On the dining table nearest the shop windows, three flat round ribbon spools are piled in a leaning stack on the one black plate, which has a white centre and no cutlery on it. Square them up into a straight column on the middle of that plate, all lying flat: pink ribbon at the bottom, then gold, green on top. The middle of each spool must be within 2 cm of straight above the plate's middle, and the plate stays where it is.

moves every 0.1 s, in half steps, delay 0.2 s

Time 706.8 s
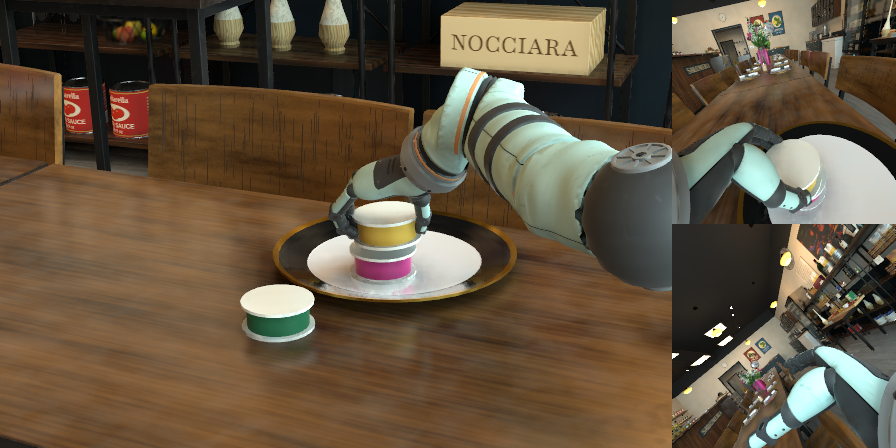C520 R612543563407492463464489593081t513490603i518589604m503590605e733547548 L514604518508585553599500486056t513494605i518424605m503426605e555567419

hold
Lt501483498i499512500m500506499
L500496494
L482496476501494501500
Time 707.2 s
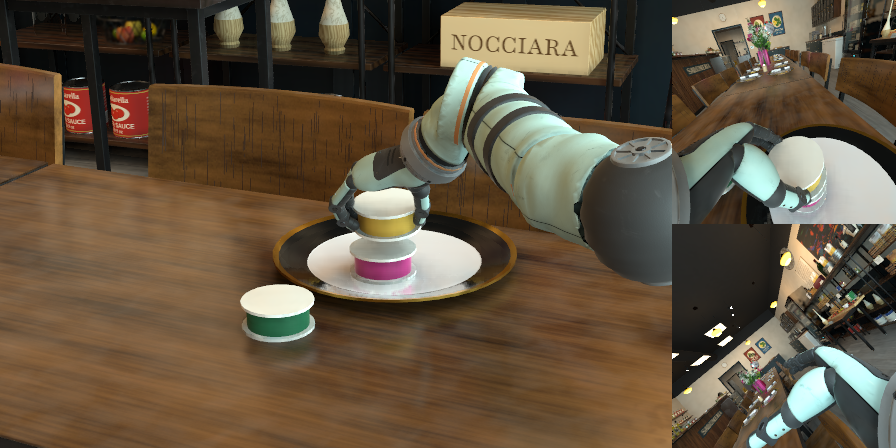C520 R612543563407492463464489593081t513490603i518589604m503590605e733547548 L514603517508585553599499486054t513492604i518424605m504427605e555567419

L461498451501488501500e491496473
L445502431500484500500
L435502421500482500500
L432502421500482500500
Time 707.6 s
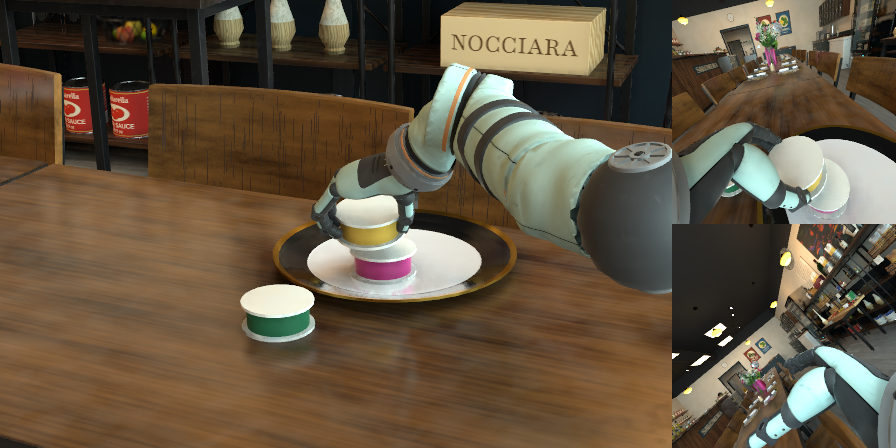C520 R612543563407492463464489593081t513490603i518589604m503590605e733547548 L506604508504584554600500493053t513492604i517425605m503428605e553566412

L437504425500482500500
L448506437500486500500
L460510450500492500500
L475516468
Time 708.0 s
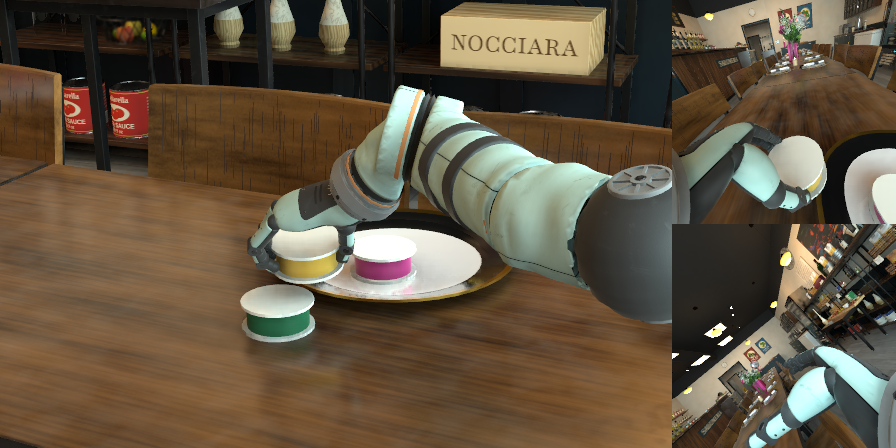C520 R612543563407492463464489593081t513490603i518589604m503590605e733547548 L492605493497584554600500506053t513492604i517425605m503428605e552567404

L489518483500498503500e500504497
L499510493
L500500497500500500500
hold
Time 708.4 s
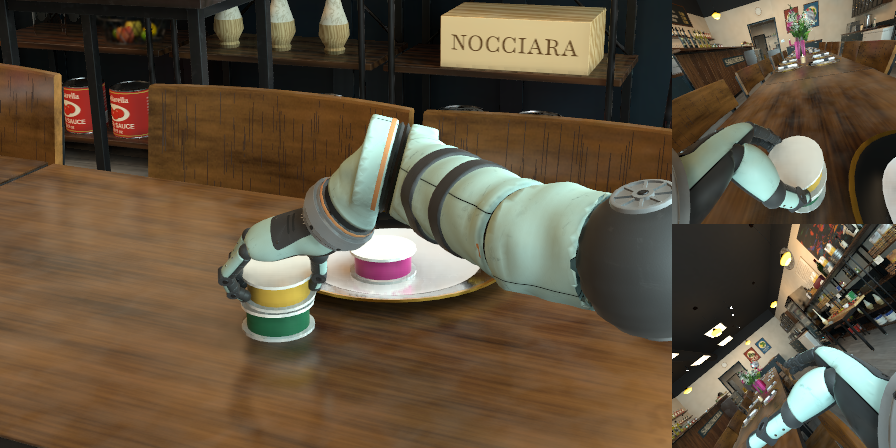C520 R612543563407492463464489593081t513490603i518589604m503590605e733547548 L488609489495584553600501508053t513493604i517425605m503428605e551568402

hold
L503498497t500487499i500509500m500503500
Lt500496500i500503500m500501500
Lt500501500i500499500m500499500
